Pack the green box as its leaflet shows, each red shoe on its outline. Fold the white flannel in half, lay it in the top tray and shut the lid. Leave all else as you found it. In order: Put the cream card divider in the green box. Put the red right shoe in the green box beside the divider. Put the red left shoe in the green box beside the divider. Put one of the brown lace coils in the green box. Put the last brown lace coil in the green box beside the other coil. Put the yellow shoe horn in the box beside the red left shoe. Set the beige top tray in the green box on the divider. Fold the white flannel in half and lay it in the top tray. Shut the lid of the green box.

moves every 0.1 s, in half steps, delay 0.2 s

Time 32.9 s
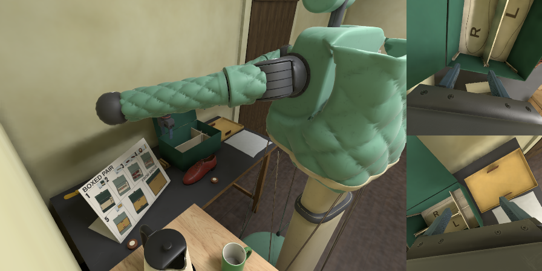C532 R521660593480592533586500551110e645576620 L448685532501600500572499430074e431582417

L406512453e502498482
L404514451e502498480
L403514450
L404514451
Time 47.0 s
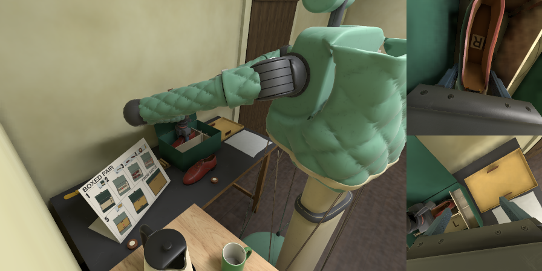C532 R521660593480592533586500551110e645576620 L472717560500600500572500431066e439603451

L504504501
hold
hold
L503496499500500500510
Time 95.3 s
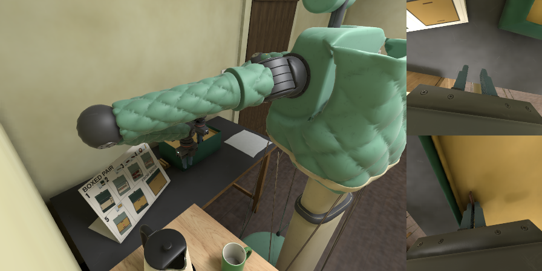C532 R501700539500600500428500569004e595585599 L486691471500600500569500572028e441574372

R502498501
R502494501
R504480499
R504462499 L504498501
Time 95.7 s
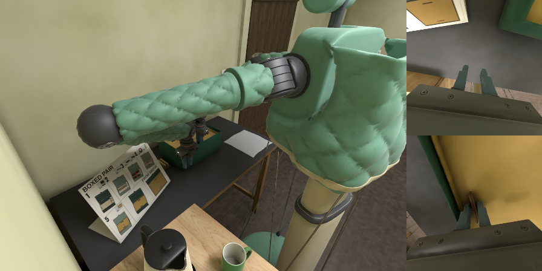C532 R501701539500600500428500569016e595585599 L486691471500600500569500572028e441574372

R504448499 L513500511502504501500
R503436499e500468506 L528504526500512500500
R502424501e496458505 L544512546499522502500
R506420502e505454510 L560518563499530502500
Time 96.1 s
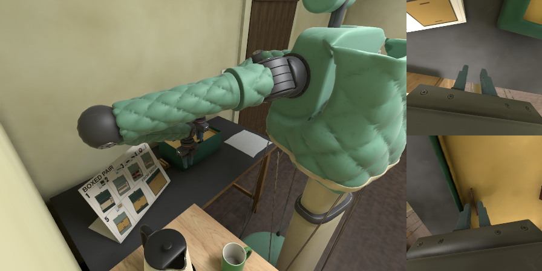C532 R501693539500600500428500569016e596581600 L487691473500600500571500570028e440574373

R522432511500502500500 L569522572500534500500
R541456522 L574522576500536500517
R564486535 L574522576500536500500e490564617
R582512545500500500529 L574520576500536500500e495558616
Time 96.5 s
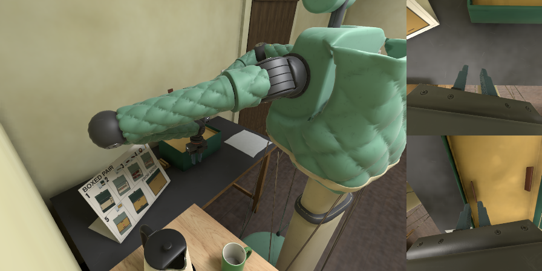C532 R503678541499600500428500570016e599571603 L499696487500600500585500553028e436586390

R594526553 L576522579502536501500e502558618
R594530553 L573522575502536501500e507552616
R594530553 L573522575500536500500
R591530550e576508526 L571522575500536500500
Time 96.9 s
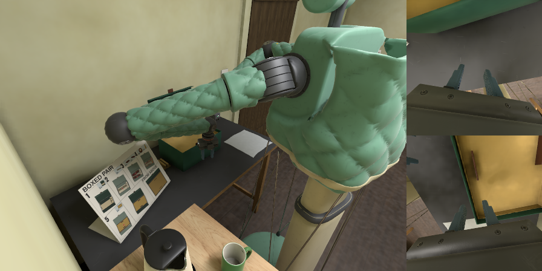C532 R521681551499600500428500570045e614569611 L515701503500600500596500528045e436600414

R592530552e580504525 L574522578500536500500
R594530553e581508522 L574522578500536500500
R592528552e582512518 L573522575500536500500
R596528556500502500500e587504517 L574522578502536501500
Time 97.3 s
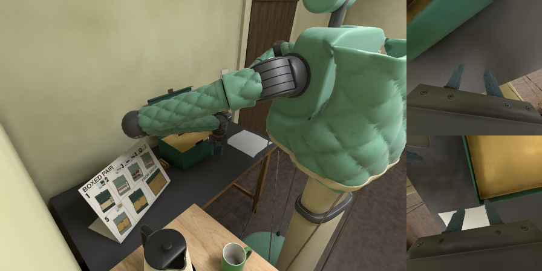C532 R537687561499600500428500570045e632570618 L528706518500600500600500505045e440610439

R594530553 L574522576502536501500
R594530553 L574522576501538498500
R591528552 L571520575500536500500e552516607
R592530552e605536500 L573522575500536500500e558514607
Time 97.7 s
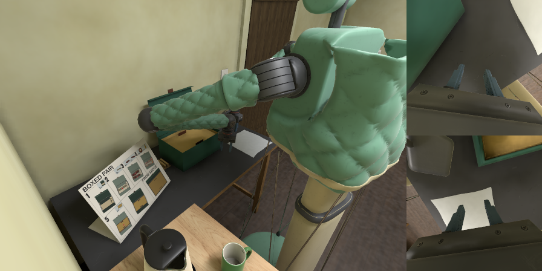C532 R557694573499600500429500570045e652570622 L544711535500600500598500478045e448618463

R594530553e611540495 L574522578502536501500e563514604
R597532552e597524493 L574522576502536501500e565514598
R592528552e596524488 L572520577500536500500e568510595
R589528551e600534481 L566520571500534500500e566510584
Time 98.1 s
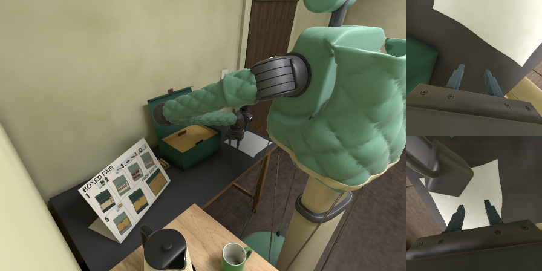C532 R579702586499600500429500570045e675575622 L561717553500600500587500450045e460621485

R591530552501502498500 L553520557501528498500e559508567
R587530551 L538520539503520499500
R573538542 L517522520
R561550532e555544478 L505526504
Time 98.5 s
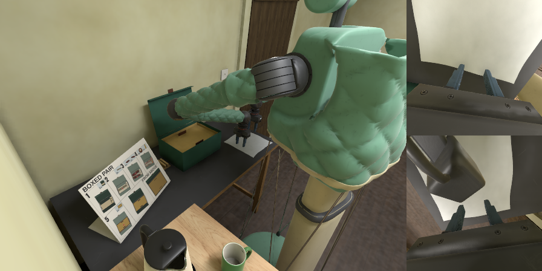C532 R599709598500600499429500571045e697579618 L574722568500600500573500432045e474623502

R534556517e529556482 L499518497500500500500
R513558504e494548492
R500548500e477534499
R499538497e477526501
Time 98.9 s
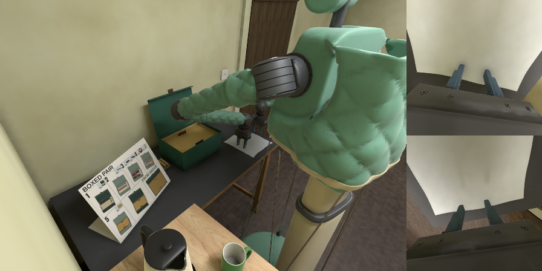C532 R610720604500600499429500571045e709585614 L576727569500600500571500430045e477626505

R499518497e480514502
hold
hold
hold
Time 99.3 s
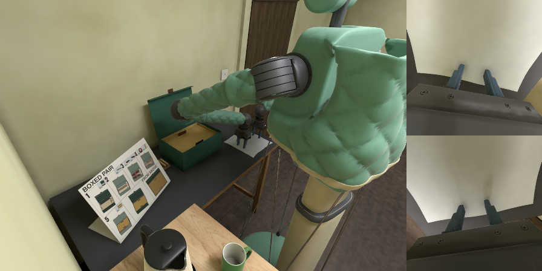C532 R610727604500600500429500571045e706590614 L576727570500600500571500430045e477626505

hold
hold
R497498497 L497498497
R495498494 L495498496
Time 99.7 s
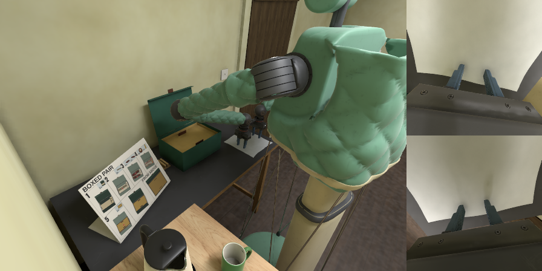C532 R610727604500600500429500571045e706590614 L576727570500600500571500430045e477626505

hold
hold
hold
R501498498 L499500497
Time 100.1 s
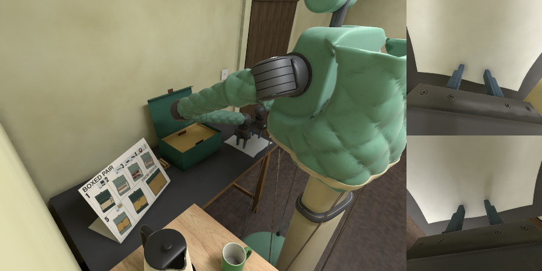C532 R609727604500600500429500571045e705590614 L575727569500600500571500430045e477625504

R499504496 L497506497500502500500
R499508496502502501500 L497510497
R499506496 L499508497
R499504496500500500500 L499504497
hold
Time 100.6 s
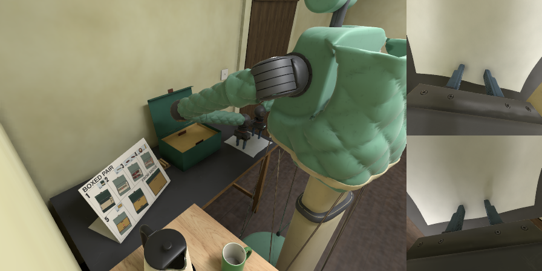C532 R609728604500600500430500571045e705591614 L575728569500600500571500429045e477626504

R499502497500500500490 L499504497500500500490
R499502497500500500490 L499504497500500500490
R499502496500500500490 L501502498500500500490
R501502496500500500494 L501502496500500500493
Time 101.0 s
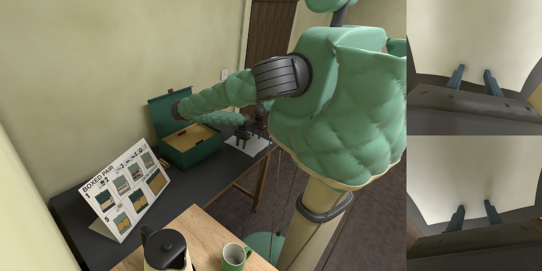C532 R609728604500600500430500571043e705591614 L575728569500600500571500429045e477626504

hold
R499500496
hold
hold
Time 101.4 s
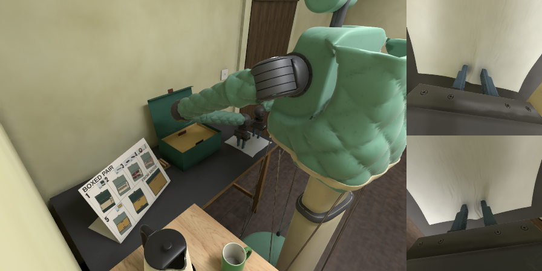C532 R609728604500600500430500571031e705591614 L575728570500600500571500429031e478626504

R499502497500500500490 L499502496501500498490
R499502497500500500490 L499502496501500498490
R501500496500500500493 L499502496500500500494
hold
R501502498 L499504496
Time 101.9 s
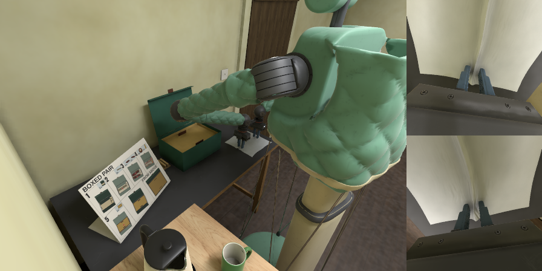C532 R609728604500600500430500571021e705591614 L575728570500600500570500429021e477626504

hold
R501502498500500500493 L499502496500500500492
R501502498500500500493 L499502496500500500492
R501502498500500500495 L501504496500500500495
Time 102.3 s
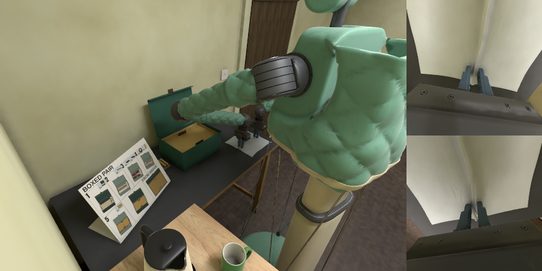C532 R609728604500600500430500571007e705591614 L575728570500600500570500429008e477626504

hold
hold
L499502496
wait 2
R499488497 L501488496
R499472497 L501472496
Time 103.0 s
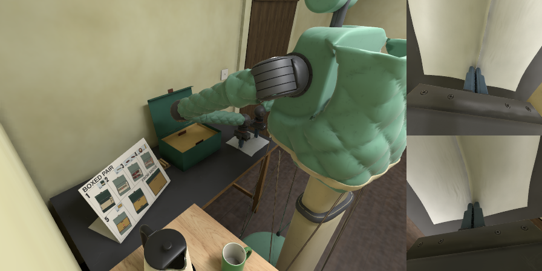C532 R609728604500600500430500571002e705591614 L574728570500600500570500429002e477626504

R499450497 L499452496
R501436496 L499438496
R502422494 L501422496
R499410496e516454503 L499412496e483458514
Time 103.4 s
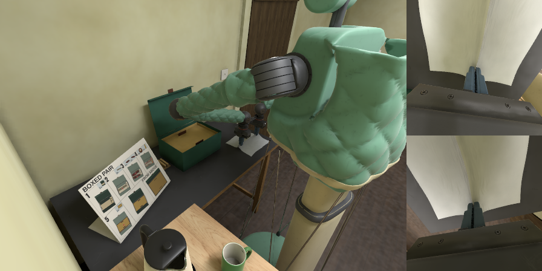C532 R609721604500600500430500571002e707589614 L575722570500600500570500429002e476624504

R501408498e516452503 L499408497e483452515
R498408499e516456501 L499408497e485456514
R501412498e519460500 L500410500e486460510
R499418496 L499418497e487464508
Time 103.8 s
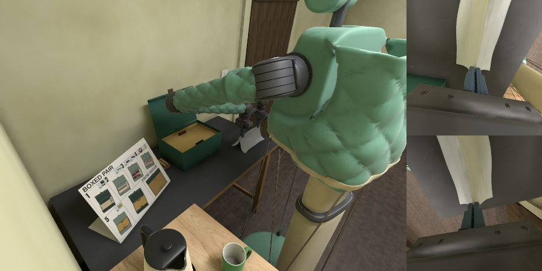C532 R609703604500600500430500571002e713579614 L575703569500600500570500429002e471615506

R499434497 L499436497e493470510
R499456497 L499456497
R499476497 L501478496
L499492497
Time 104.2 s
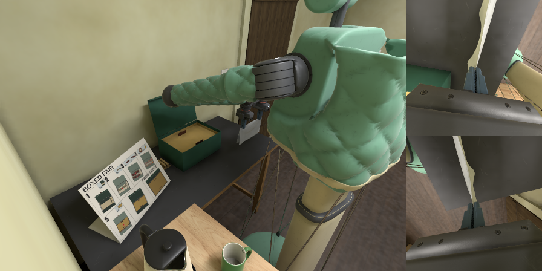C532 R609688604500600500430500571002e719571613 L575688569500600500570500429002e468607507

hold
hold
hold
hold
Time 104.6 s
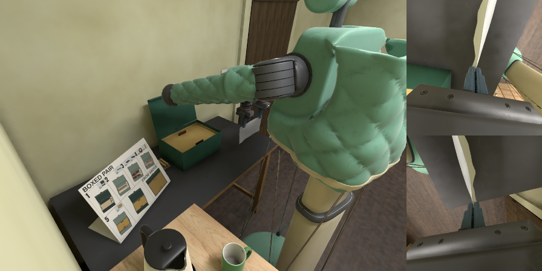C532 R609686604500600500430500571002e719570612 L575686569500600500570500429002e468606508

hold
hold
hold
hold
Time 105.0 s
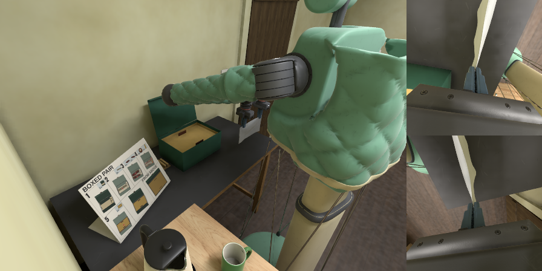C532 R609686604500600500430500571002e719570612 L575686569500600500570500429002e468606508

hold
hold
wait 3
R485492487 L485492487
R468484475 L468484475
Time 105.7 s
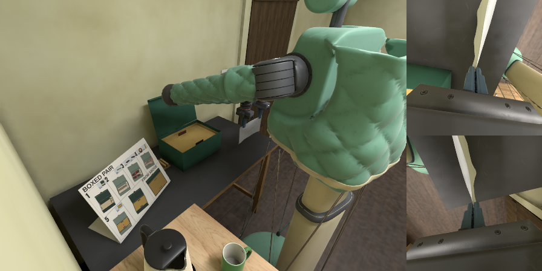C532 R609686604500600500430500571002e719570612 L575686569500600500570500429002e468606508

R443476461 L443476461
R426470449500498500500e418498526 L426470449500498500500
R414464439 L414466439
R409462437 L411462436e436460419
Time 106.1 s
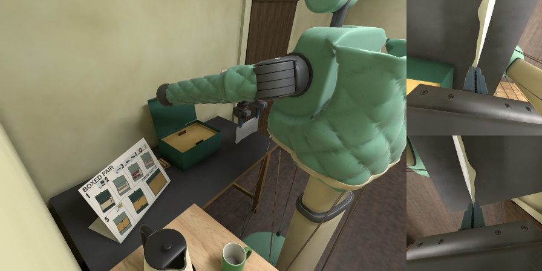C532 R601683598500600500430500571002e713570615 L566683564500600500570500429002e462604501

R411464438 L413464437e439460415
R412462439 L412462439e442458410
R414462439500498500500 L415464437e447462403
R411464438 L413462437500498500500e451460396
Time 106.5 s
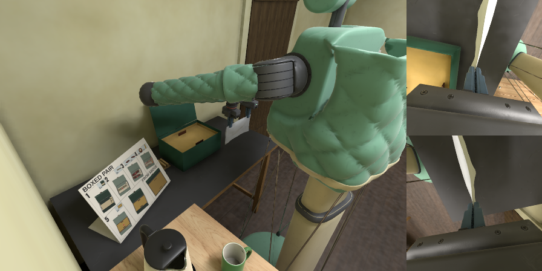C532 R581676586500600500429500571002e694570620 L547676551500600501571500429002e447595483

R411464438 L412464439e456460394
R411464438 L411464438e463460392
R411462438 L411464438e468458389
R410462440 L411462438
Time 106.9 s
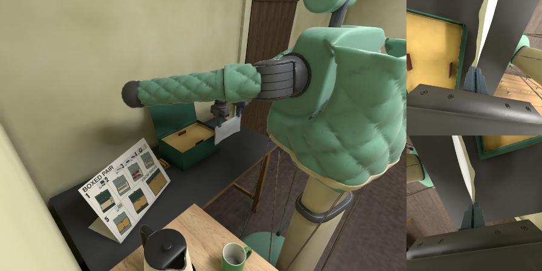C532 R562668573500600500429500570002e672569623 L528668538500600501571500430002e436587461

R412462441 L412464439
R414464441e390500482 L414462439
R415466444502498501500e393496479 L415464444499498502500
R415470452e398496476 L417470451
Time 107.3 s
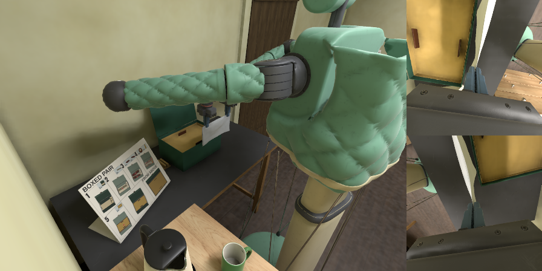C532 R542661560500600500429500570002e649568621 L508661525501600501571500430002e430578434

R421492477e417512476 L422492475
R427516506e439522481 L427516506
R437536533e457528484 L437536533
R450554545499498502500e465538485 L451552543
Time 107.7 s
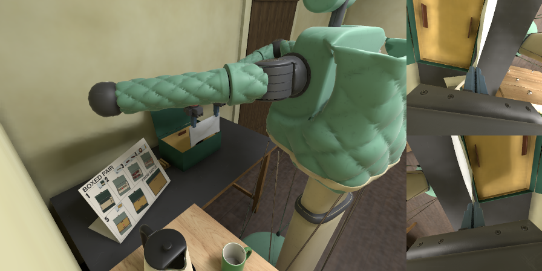C532 R524657552501600501428500570002e629567617 L490657517500600501572500431002e430571412

R465558537e471544485 L465558537
R478560524e477542486 L478560524
R479552521 L479552521
R473546525 L471546524
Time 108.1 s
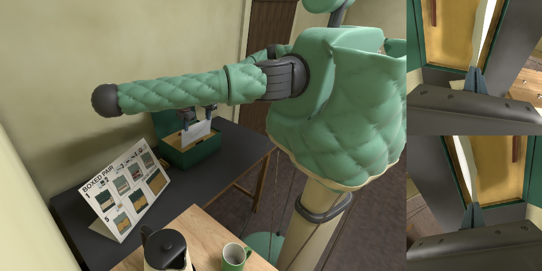C532 R513669560500600500428500569002e622573614 L480669525500600500572500431002e430574415

R467542531 L467542531500498500500
R466544535 L466544535
R465544537 L465544537e502518547
R468544536 L466542535e503516545
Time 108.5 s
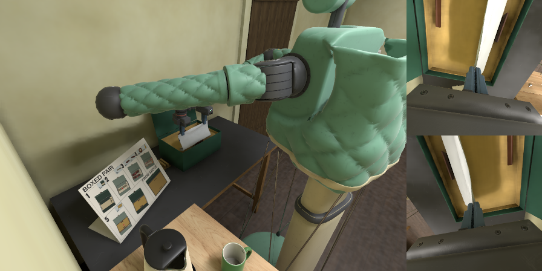C532 R507680566500600500427500569002e618580611 L473680531500600500573500431002e430578420

R466544533 L464542535e504520545
R467540531 L468540534
R466540533 L467540531
R466542533e459536470 L467540531
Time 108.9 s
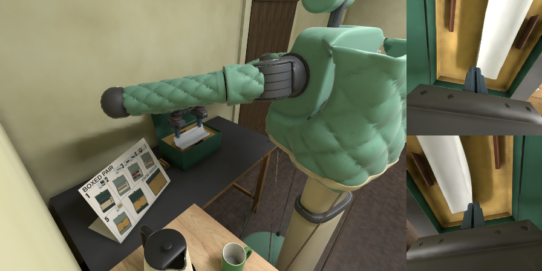C532 R499690574500600500428500569002e613586608 L465690539501600500573499431002e431582428

R472536529e463532471 L470536528
R481526521e468528475 L480526523
R490512512 L489512513
hold
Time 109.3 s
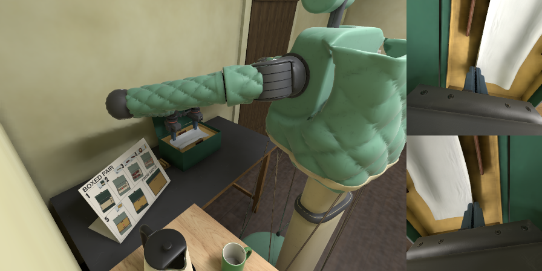C532 R492698580500600500428500569002e607592604 L458698545501600500573500431002e432586435

hold
hold
hold
hold
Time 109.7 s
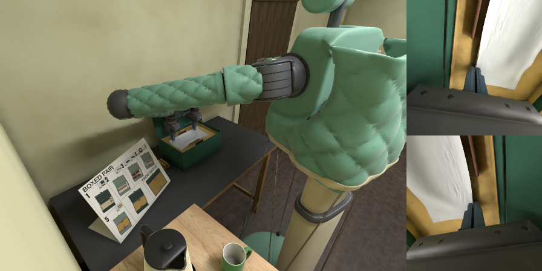C532 R491700582500600500428500569002e606593603 L457700547500600500573500431002e432587436

R501498503 L504498501
R503498503 L506498502
hold
hold
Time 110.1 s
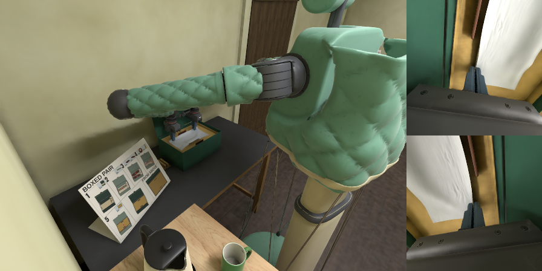C532 R490700582500600500428500569002e606593603 L457700547500600500573500431002e432587437

hold
R504498499
R504498499500500500514 L503498499500500500514
hold
hold
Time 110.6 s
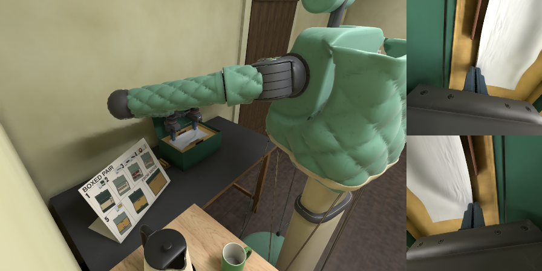C532 R491700582500600500428500569002e606593603 L457700547500600500573500431002e432587437

L504496499
R503496499
hold
hold
L503496499
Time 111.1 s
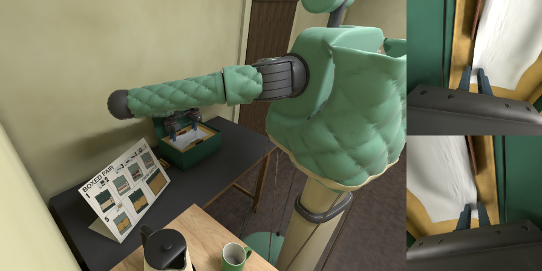C532 R491700582500600500428500569016e606593603 L457700547500600500573500431016e432587437

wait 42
R503488499 L503488499
R503472499 L503474499
R503458499 L503458499
R504452499499502502500 L504448499
R504448499499510504500 L503442497e496480499
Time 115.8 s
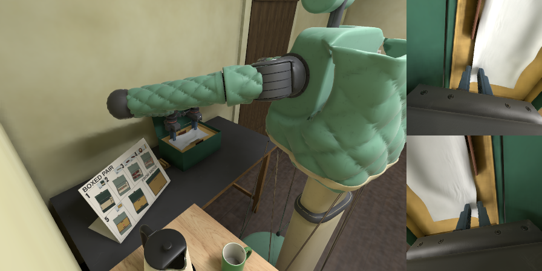C532 R491699582500600500428500569016e606592603 L457699547500600500573500431016e432586436

R503444499498520506500 L499442496e496478499
R499438497498526508500 L491452482e496482486
R499432497497532510500e510478509 L473464458e496486467
R501430498495534509500e512478510 L459474437e497486444
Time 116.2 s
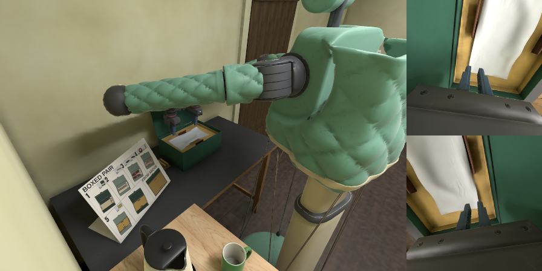C532 R491688582497600500433498574016e609587606 L457687547500600500573500431016e431581433

R499424497494534511500e513480511 L449484423e498484432
R501424498496534511500e515480511 L445490415
R501426498496534511500 L443494415
R499428502497534510500 L447496422
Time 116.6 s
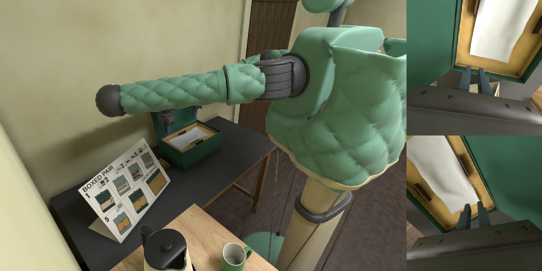C532 R490675582491600499450497586016e614580610 L450682538500600500573500431016e430576419

R499430502495534509500 L450498425
R497430501494534511500 L457498436
R493432502496534511500e501478503 L470496455
R487434500496534511500 L485496474
